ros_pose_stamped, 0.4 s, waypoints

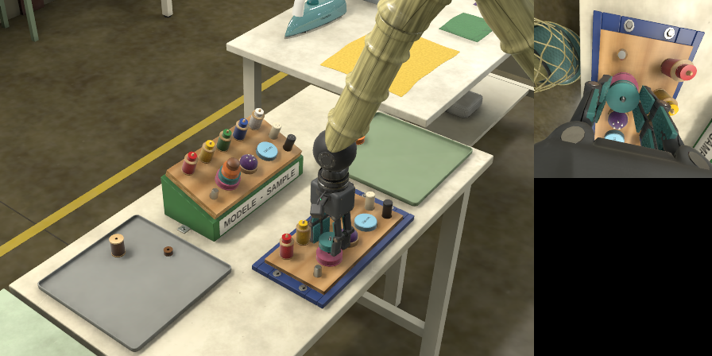R 593 -280 80, -1 0 -100, 77 -64 -1, 47. Base. Camera 578 1019 1204, 9 -80 -60, -99 -11 0
pose: {position: {x: 0.5927, y: -0.2798, z: 0.0795}, orientation: {x: -0.905, y: -0.425, z: 0.003, w: 0.001}}
gripper: {position: 0.0471}
base: {forward: 0.0000, left: 0.0000, turn_left: 0.000}

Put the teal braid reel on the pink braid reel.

pose: {position: {x: 0.5929, y: -0.2804, z: 0.0586}, orientation: {x: -0.904, y: -0.427, z: 0.001, w: 0.003}}
gripper: {position: 0.0374}
base: {forward: -0.0001, left: 0.0000, turn_left: 0.000}
